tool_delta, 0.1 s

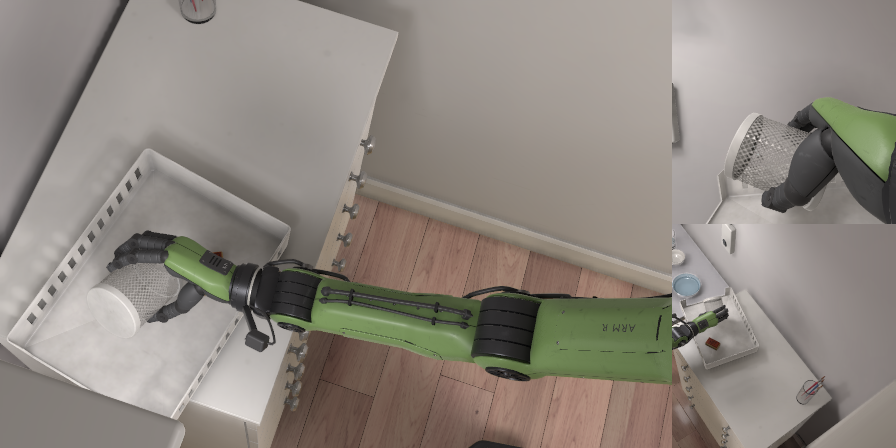R -189 1160 357, -82 55 -19, -52 -55 66, 70, tips 15 5 124, 21 90 125, 4 89 125, -13 89 122. Camera 1285, 6 93 37, 100 -7 0

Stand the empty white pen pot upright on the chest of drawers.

R484515480499487485485t501526498i500485500m500493499r500496500
